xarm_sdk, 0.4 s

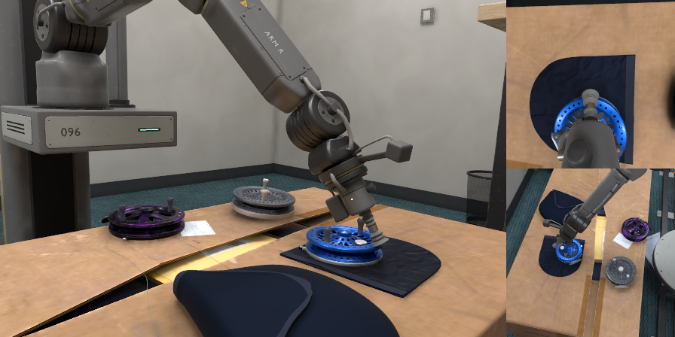R 699 189 447, 52 15 -84, 28 -96 0, 40. Camera 990 -326 644, -73 67 -16, 67 74 3
arm.set_servo_cartesian([698.9, 189.4, 447.3, -179.9, -32.6, 16.4])
arm.set_gripper_position(850)

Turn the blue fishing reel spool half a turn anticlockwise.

arm.set_servo_cartesian([694.3, 187.5, 453.1, -179.9, -32.6, 16.4])
